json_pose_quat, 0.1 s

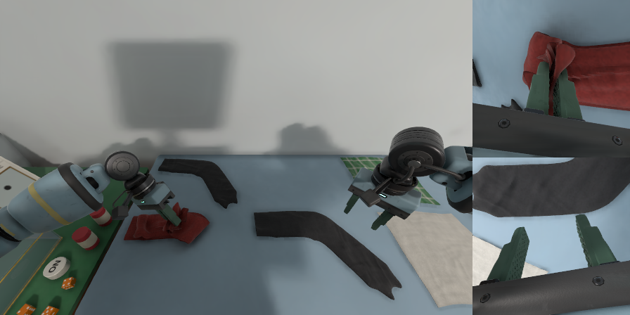R 444 -318 932, 0 0 -100, 70 72 0, 54. L 468 179 867, -20 -46 -86, 33 80 -51, 7. Base. Head 0 40. Camera 192 0 1337, 77 0 -64, 0 -100 0
{"right": {"position": [0.444, -0.318, 0.932], "rotation": [0.002, -0.376, -0.927, -0.002], "gripper": 0.054}, "left": {"position": [0.468, 0.179, 0.867], "rotation": [0.056, -0.188, -0.947, 0.256], "gripper": 0.007}, "base": [0.000, 0.000, 0.000], "head": [0.001, 0.698]}

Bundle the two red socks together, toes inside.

{"left": {"position": [0.477, 0.193, 0.854], "rotation": [0.055, -0.148, -0.941, 0.298], "gripper": 0.004}}
